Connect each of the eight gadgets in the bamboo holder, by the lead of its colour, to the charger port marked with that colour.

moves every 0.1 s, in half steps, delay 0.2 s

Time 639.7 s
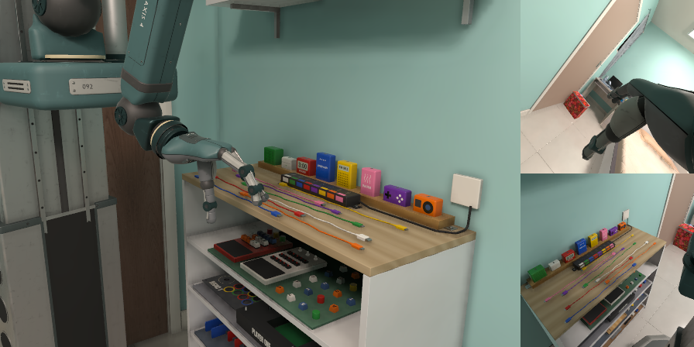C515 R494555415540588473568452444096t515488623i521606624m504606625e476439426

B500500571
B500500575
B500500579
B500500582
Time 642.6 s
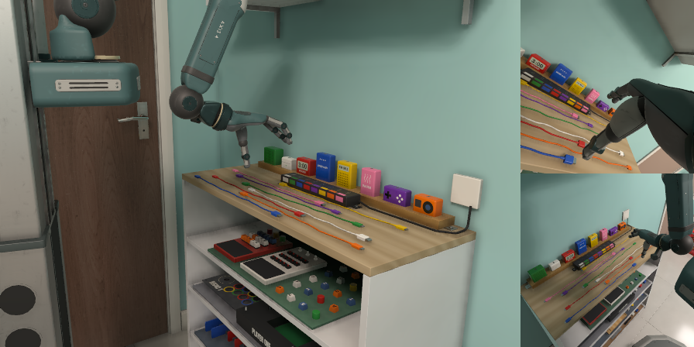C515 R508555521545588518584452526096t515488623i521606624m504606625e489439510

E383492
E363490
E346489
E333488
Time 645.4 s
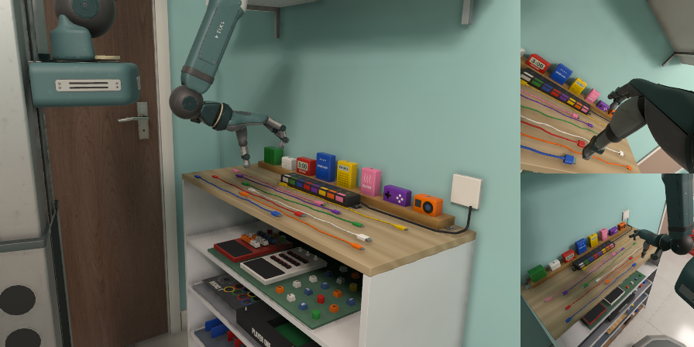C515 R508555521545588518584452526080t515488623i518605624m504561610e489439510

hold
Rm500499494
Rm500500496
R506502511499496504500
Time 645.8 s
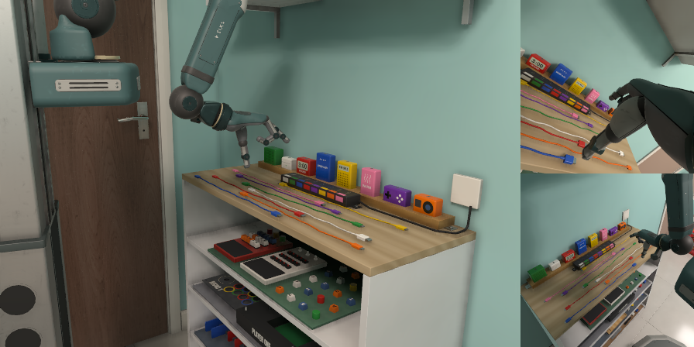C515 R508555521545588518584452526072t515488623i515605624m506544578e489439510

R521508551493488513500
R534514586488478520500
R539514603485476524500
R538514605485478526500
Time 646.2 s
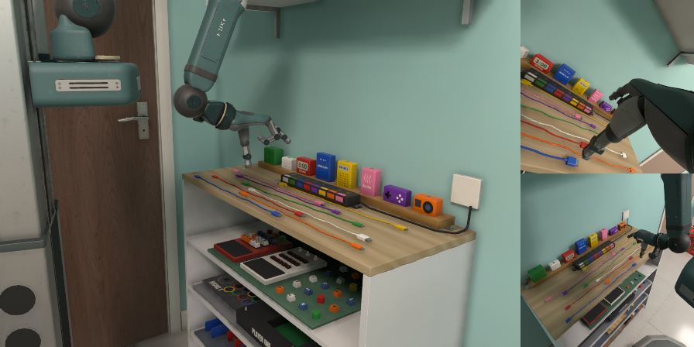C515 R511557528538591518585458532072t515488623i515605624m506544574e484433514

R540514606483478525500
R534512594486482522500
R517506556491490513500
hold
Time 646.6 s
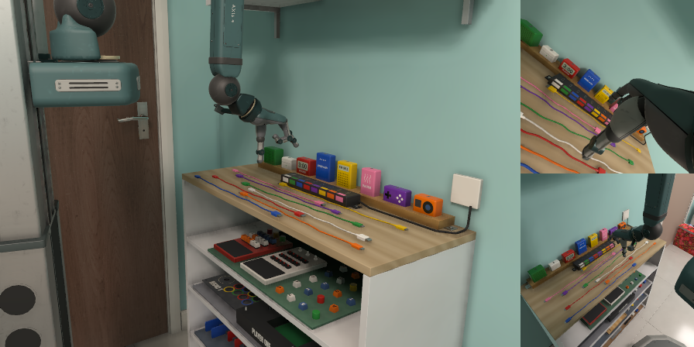C515 R519561550519598511584478550072t515488623i515605624m506544574e477428521

hold
hold
hold
hold
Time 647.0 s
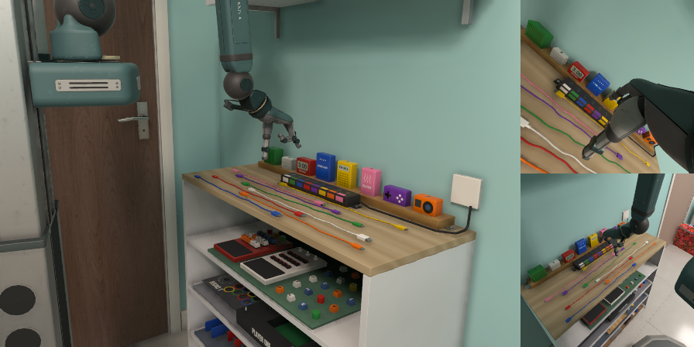C515 R520561554515598509583482553072t515488623i515605624m506544574e476428522

R498502500
hold
hold
hold
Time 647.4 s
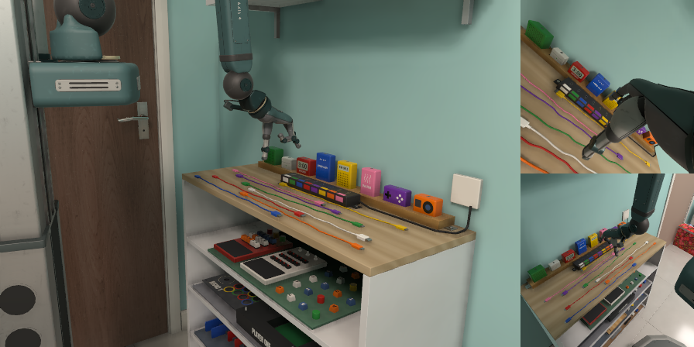C515 R520561554515598509583482553072t515488623i515605624m506544574e476428522

hold
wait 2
Re493500496
R500498500
Re487500491
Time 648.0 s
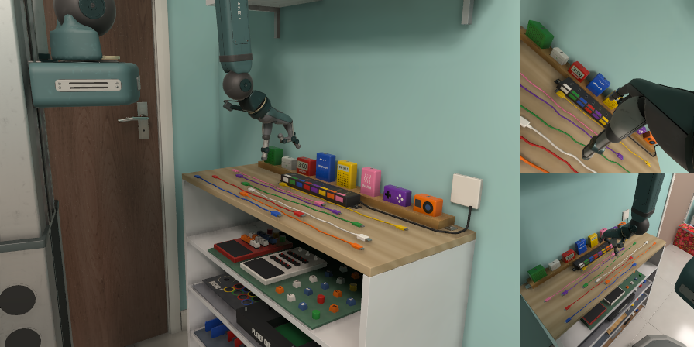C515 R520561554515598509583482553072t515488623i515605624m506544574e476428522

Re485502491
R500500500e482504488
Re482504490
Re480506488
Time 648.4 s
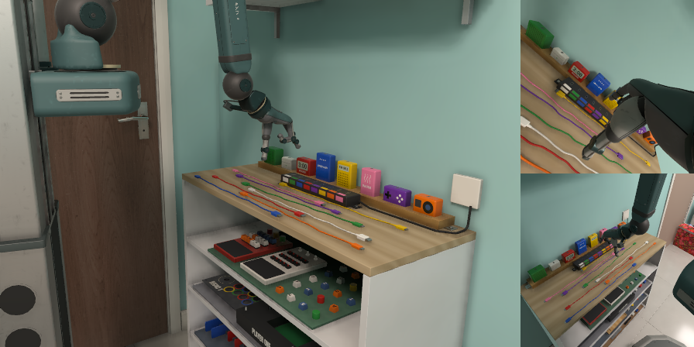C515 R520561554515598509583482553072t515488623i515605624m506544574e473429520

Re476506487
Re474508485
Re472508484
R500498500e471510482
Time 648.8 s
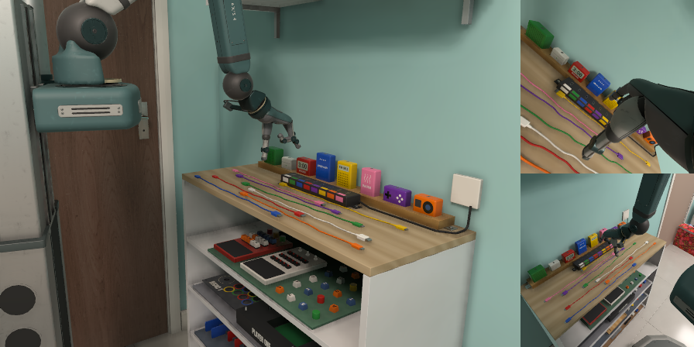C515 R520561554515598509583482553072t515488623i515605624m506544574e468430517

Re469512480
Re482506490
Re478510488
Re462520476
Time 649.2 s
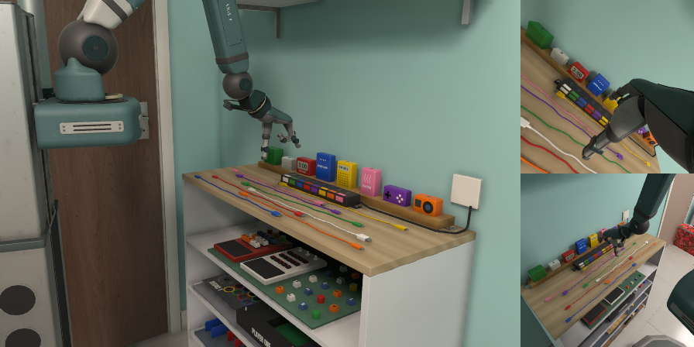C515 R520561554515598509583482553072t515488623i515605624m506544574e463432515

Re482508490
Re467518479
Re482510490
Re467518479
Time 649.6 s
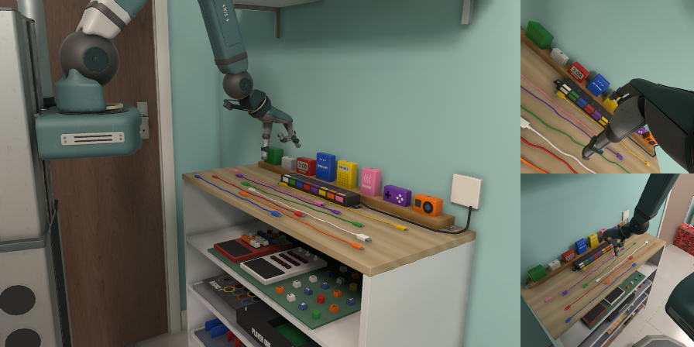C515 R520561554515598509583482553072t515488623i515605624m506544574e460434512

Re483510491
Re478512488
Re471518484
Re460526476
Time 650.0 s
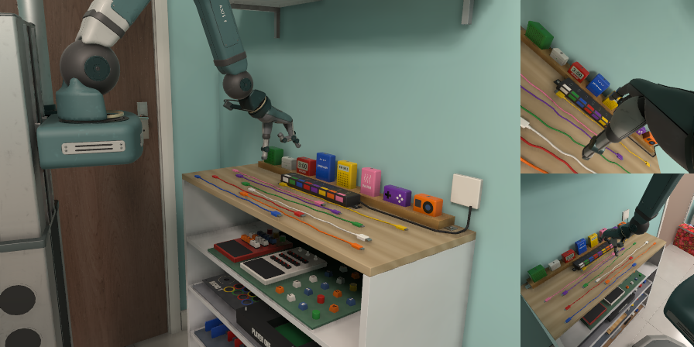C515 R520561554515598509583482553072t515488623i515605624m506544574e456436510

R500500500e482512488
Re469524480
Re473522482
Re478514486
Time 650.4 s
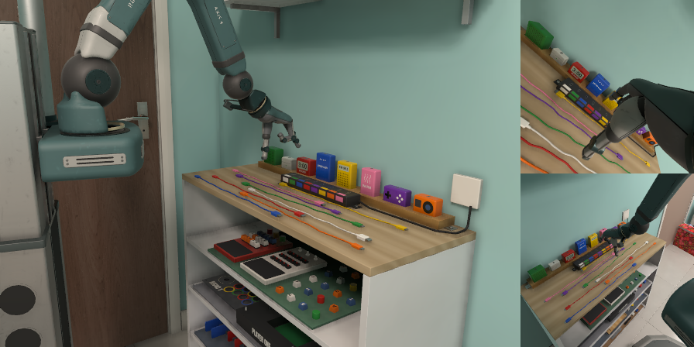C515 R520561554515598509583482553072t515488623i515605624m506544574e452439507

Re480516488
Re478516486
Re478516486
Re478516486
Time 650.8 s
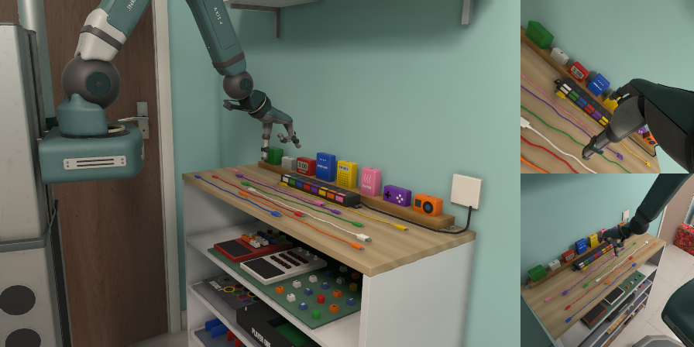C515 R520561554515598509583482553072t515488623i515605624m506544574e452438507

Re478516486
Re478516486
Re478516486
Re478516486
Re478516486
Re478516486
Re476516485
Re478516486
Re478516486
Re478516486
Re478516486
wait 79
R489524537496494509500
R475548575494490521500
R472560590491488525500
R473558586492488521500
R477556567493492515500
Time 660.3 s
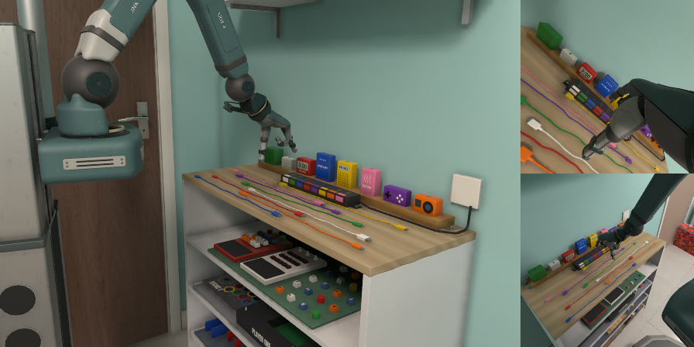C515 R516568564505600506582492557072t515488623i515605624m506544574e456444516

R483556548496496511500
R490554533499498506500
R496546520
R498526510
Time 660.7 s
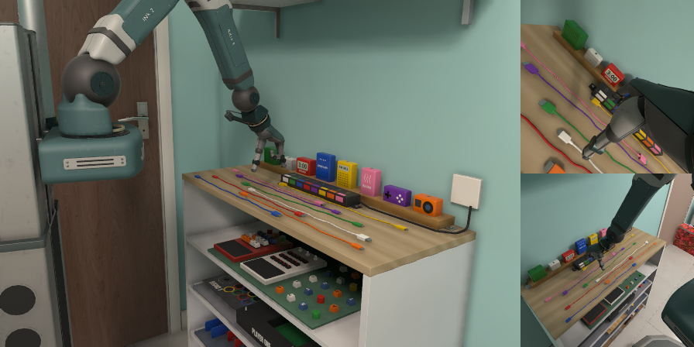C515 R512580577494600501579504562072t515488623i515605624m506544574e461452526

hold
R498500500
hold
hold
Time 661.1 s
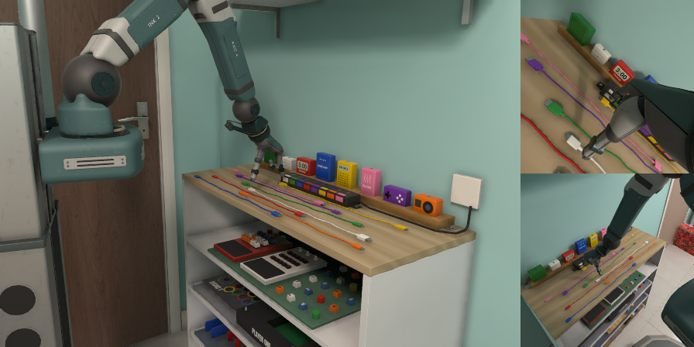C515 R512585579494600502579504562072t515488623i515605624m506544574e463455528

hold
hold
hold
R502498498
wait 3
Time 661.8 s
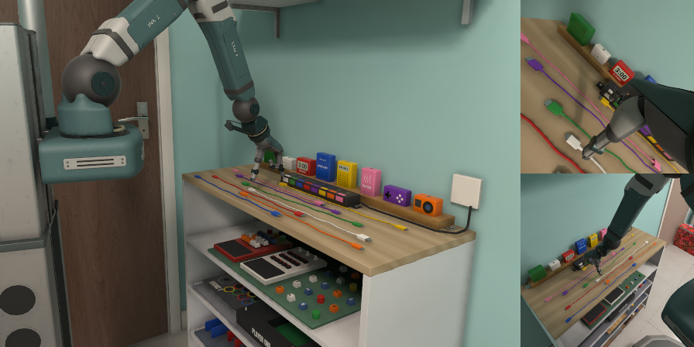C515 R512585578494600502579504562072t515488623i515605624m506544574e463455527

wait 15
R500508502
R500516502
R502520502
R502520502
R500516502
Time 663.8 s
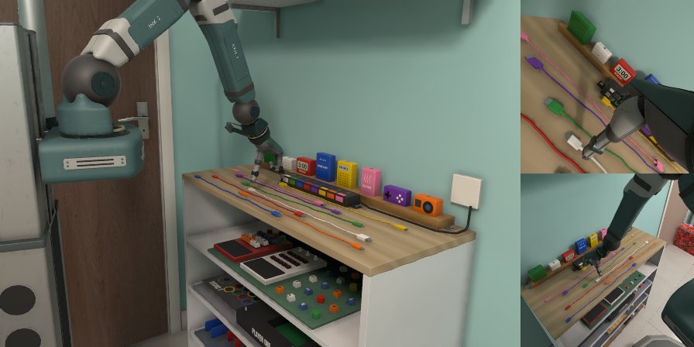C515 R512588579494600502579504562072t515488623i515605624m506544574e464457529

R500510502
R500508500
R500508500
hold
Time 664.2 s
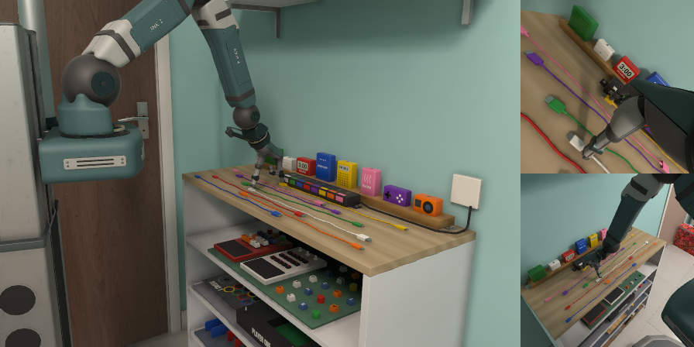C515 R512590579494600502578504562072t515488623i515605624m506544574e465459530

hold
R500500498500500500500
hold
hold
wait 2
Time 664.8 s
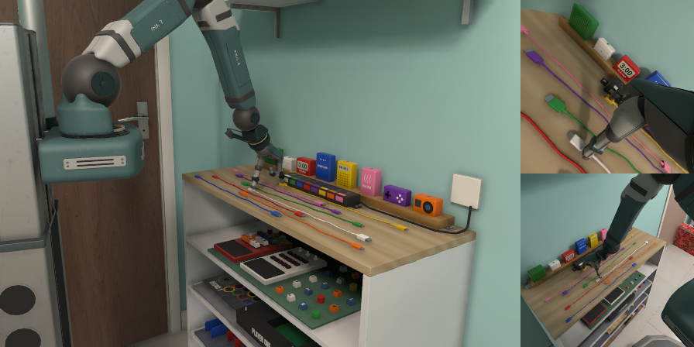C515 R512591579494600502579503562072t515488623i515606624m506544574e466459530

R497500504
R492500509502500500500
R490500510
R490502510502500502500
R489500514
R486500518500498502500
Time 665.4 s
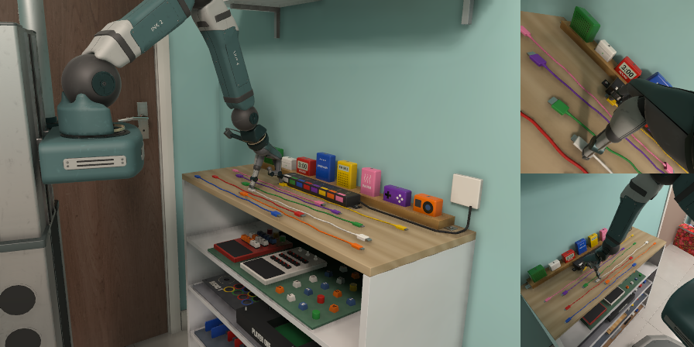C515 R511591581494600503578503562072t515488623i515606624m506544574e465459531

R486500518500496500500
R486500518500496500500
R488500518500496500500
R488500518
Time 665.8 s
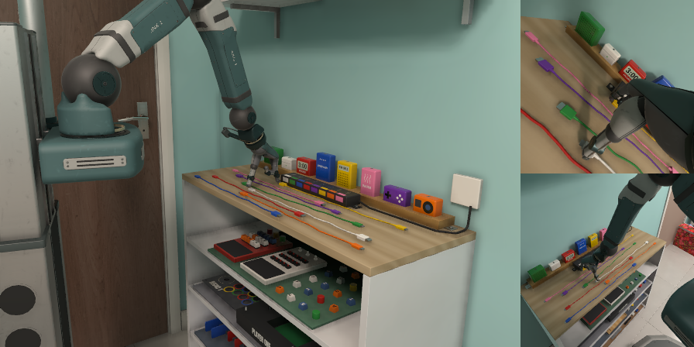C515 R508591584493600503577503563072t515488623i515606624m506544574e463459533

R486500518502496500500
R486498518
R492490511
R495480503
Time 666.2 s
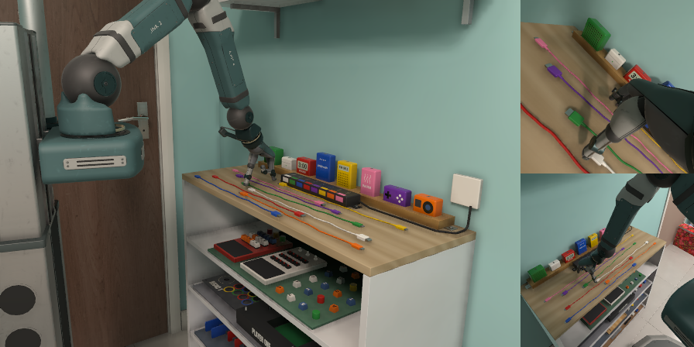C515 R505591588492600504576503565072t515488623i515606624m506544574e462460534

R496474499
R496474499
R496476499
R496476497
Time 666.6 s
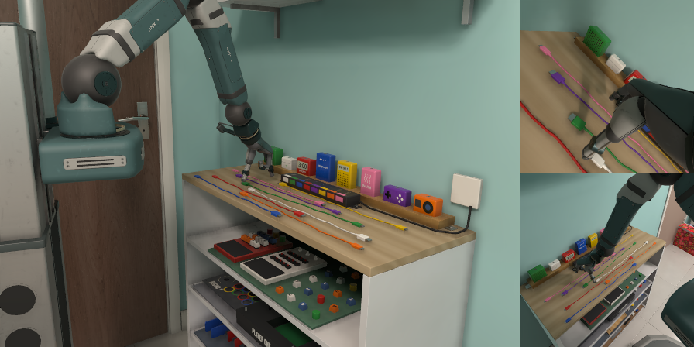C515 R504587589492600504575503566072t515488623i515606624m506544574e460456533

R498484498
hold
hold
hold
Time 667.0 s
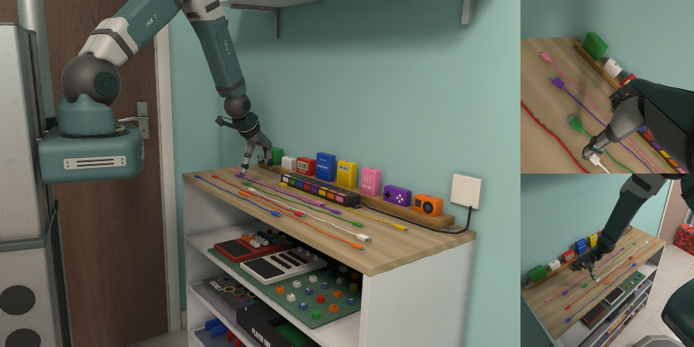C515 R504583588492600504575503566072t515488623i515606624m506544574e458454531

hold
hold
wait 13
R511506486498502500500
R521512474498504500500
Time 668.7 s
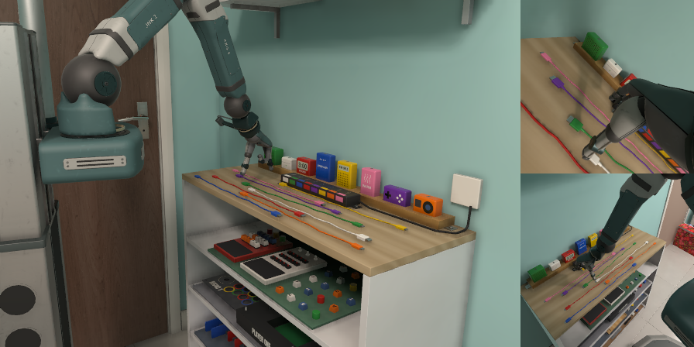C515 R504583588492600504575503566072t515488623i515606624m506544574e458454531

R527514467498506498500
R529514467498506498500
R524514472
R521516478498502500500
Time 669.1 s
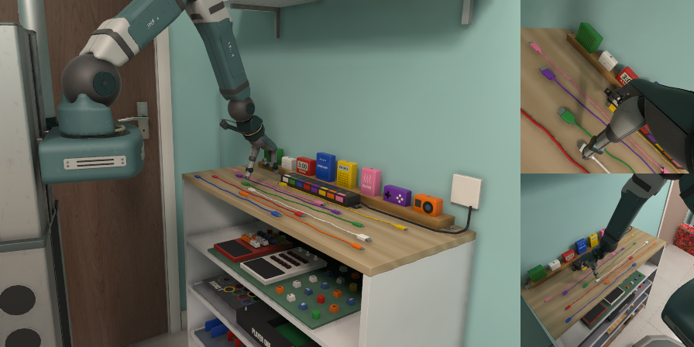C515 R509586582493600503578503563072t515488623i515606624m506544574e462456529

R513518484498502500500
R508518491
R504514499
R502510500
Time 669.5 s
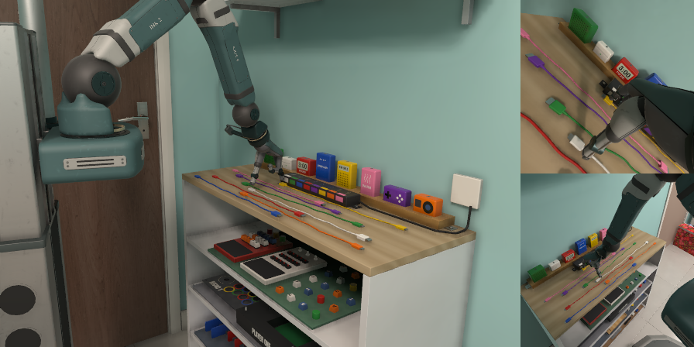C515 R512589579494600502579504562072t515488623i515606624m506544574e465458529

R500508500
R500508498
hold
hold
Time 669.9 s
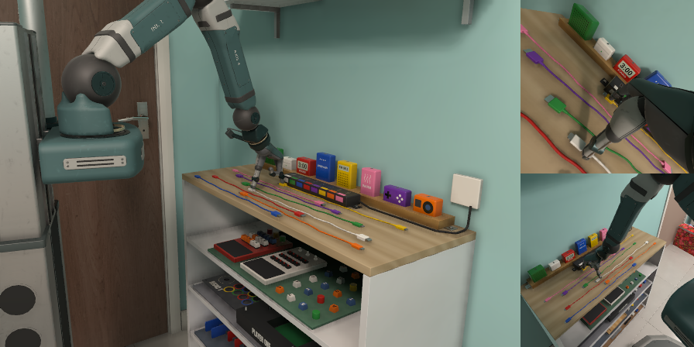C515 R512591579494600502579503562072t515488623i515606624m506544574e466459530

hold
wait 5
R495504503i500499500
R493504507500500502500
R492502509
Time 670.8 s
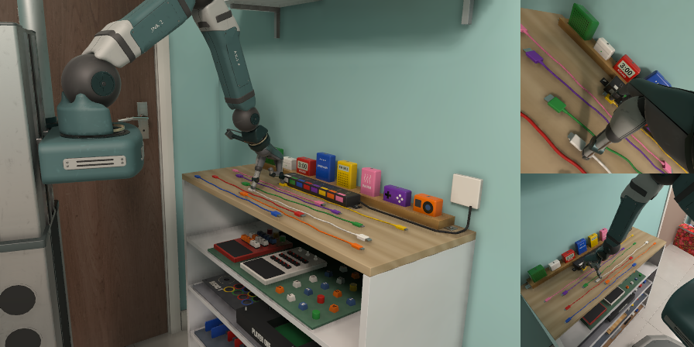C515 R512591579494600503579503562072t515488623i515606623m506544574e466459530

R490502508500500502500
R490502508
R490502508502500502500i501497501
R493502507i502495501
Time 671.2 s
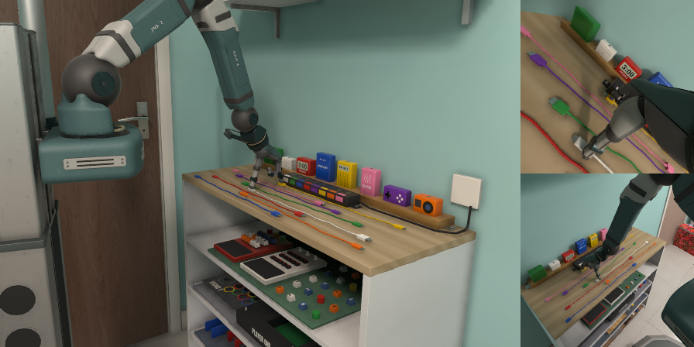C515 R511591581494600503579503562072t515488623i514606623m506544574e465459531

Ri502494502
Ri502493502
Ri501492502
Ri500491502
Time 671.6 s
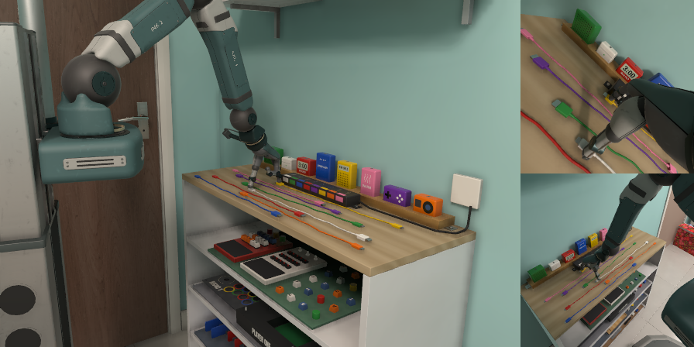C515 R510591582494600504579502562071t515488623i516603624m506544574e465459531

Ri500491502
Ri500492502
Ri500491502
Ri500491502
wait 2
Ri499494501
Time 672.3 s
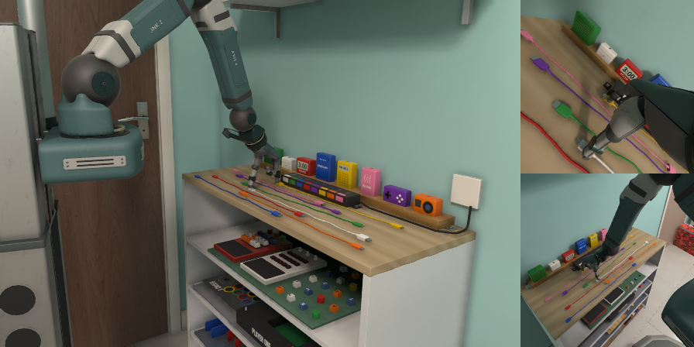C515 R510591582494600505579501562067t515488623i516596626m506544574e464459531

R496508501
R495508505
R492508509
R489508512499500506500
R489508516
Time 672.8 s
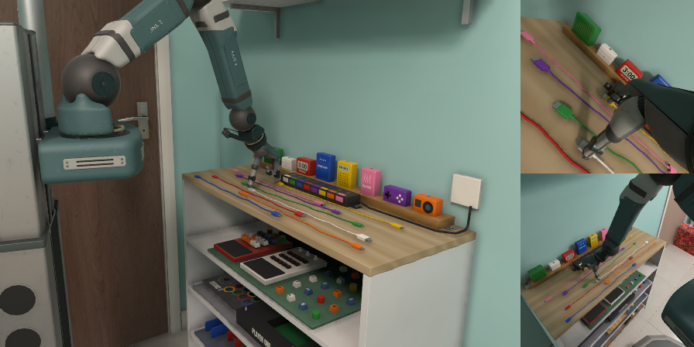C515 R510591583494600505579501562066t515488623i514594626m506544574e464459532

R486508518497498504500i502497501
R486508518497496504500
R484508519497496504500i503498501
R484506519497496504500i502500500
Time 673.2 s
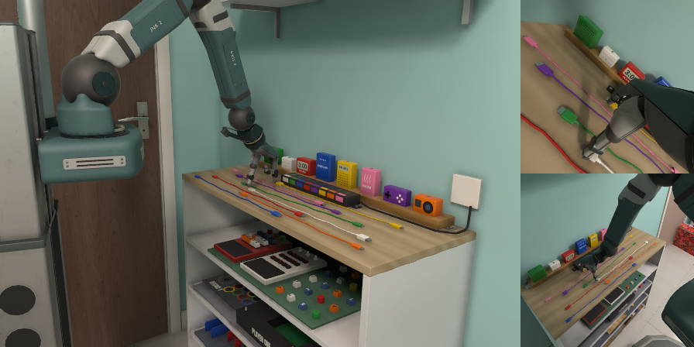C515 R508591585493600506578502562066t515488623i514594626m506544574e463460533

R488500520500496502500i500511498
R489498516500496500500i499513497
R491500513500496500500i499511497
R495496507
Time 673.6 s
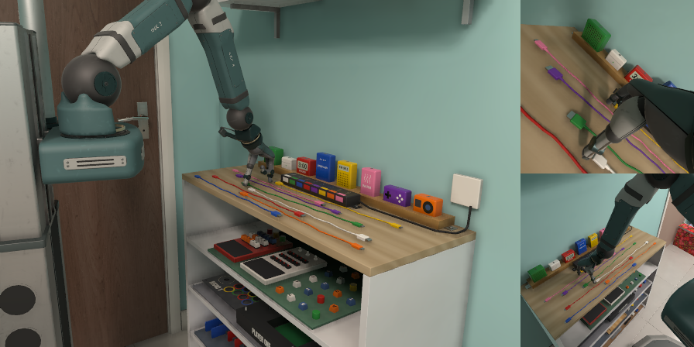C515 R505591589492600505576503564068t515488623i516598626m506544574e462461535

R496488499
R497480493
R500478492
R502476492498498500500
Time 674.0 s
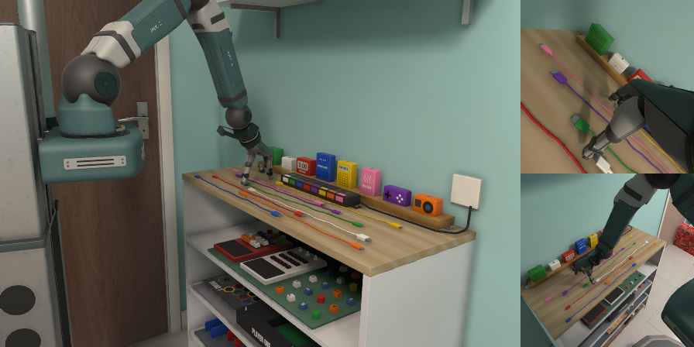C515 R504590590492600504575503566071t515488623i515603625m506544574e461459534

R500476492
R500478492500500500500
R499488496
hold
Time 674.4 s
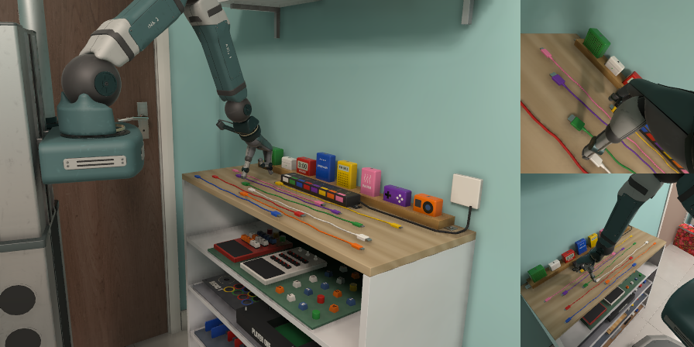C515 R504585588492600504575504566071t515488623i515603625m506544574e459455531

hold
hold
hold
hold
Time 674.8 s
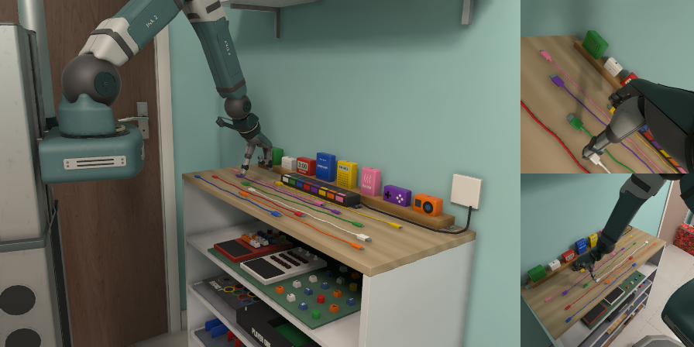C515 R504584588492600504575504566071t515488623i515603625m506544574e459455531

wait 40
R513504486498502498500
R524508472498504498500
R529512465498504498500
R529512465498504498500
R527512469498504498500
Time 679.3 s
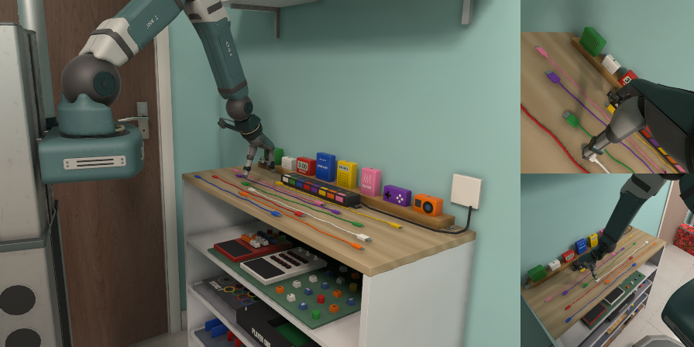C515 R507585584493600503576503564071t515488623i515603625m506544574e461455530

R524512470498504500500
R518516479498502500500
R512518490
R506514499500500500500
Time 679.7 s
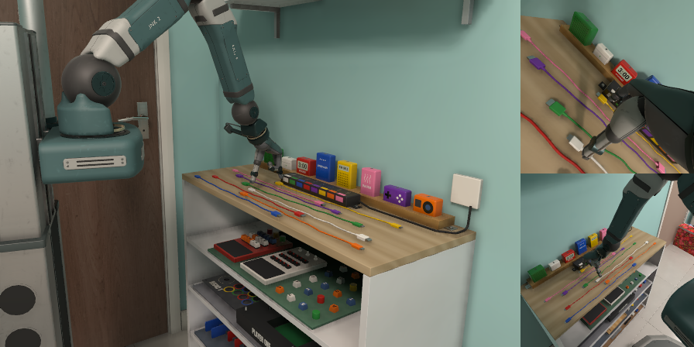C515 R513588578494600502578503562071t515488623i515603625m506544574e465457528

R502510500
R498508502
R497506504
R497502506
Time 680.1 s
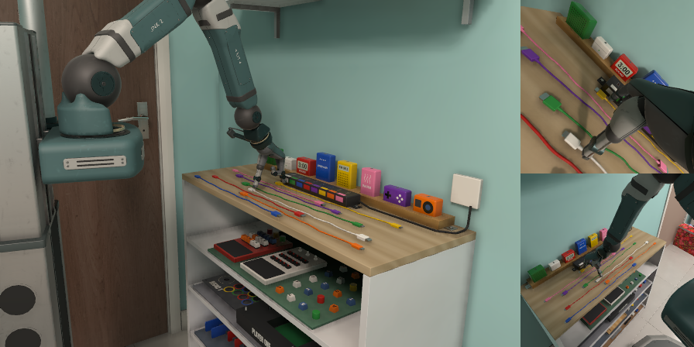C515 R513591578495600501579503562071t515488623i515603625m506544574e466459529

R496500507
R495500507502500500500i500503499
R494500509
R492500511i500503499
